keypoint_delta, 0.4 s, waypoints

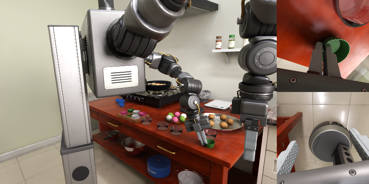R 264 227 386, 0 100 1, -56 1 -83, 92. L 300 431 771, 32 94 -12, 87 -34 -35, 4. Base. Camera 451, -1 21 98, 100 4 0

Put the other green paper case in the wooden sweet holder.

R500500500 L500470500505499498497502501 B500500500
